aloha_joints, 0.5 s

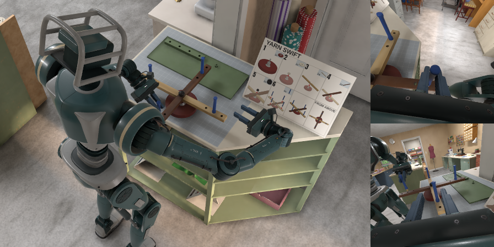R joints 45 55 -46 53 -29 99 -102, 479 -333 191, -1 100 -8, 100 1 0, 38. L joints 25 25 -50 133 -126 72 -14, 288 -61 164, 5 -79 -61, -100 -6 -1, 13. Torso joints 474. Base. Camera -477 -877 1598, 44 39 -81, 67 -74 1
[0.428, 0.435, -0.879, 2.318, -2.193, 1.251, -0.246, 0.12, 0.785, 0.953, -0.809, 0.918, -0.499, 1.725, -1.784, 0.35, 0.474, 0.000, 0.000, 0.000]

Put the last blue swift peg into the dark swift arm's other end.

[0.425, 0.433, -0.883, 2.319, -2.196, 1.256, -0.238, 0.10, 0.784, 0.954, -0.809, 0.919, -0.499, 1.725, -1.784, 0.35, 0.474, 0.000, 0.000, 0.000]
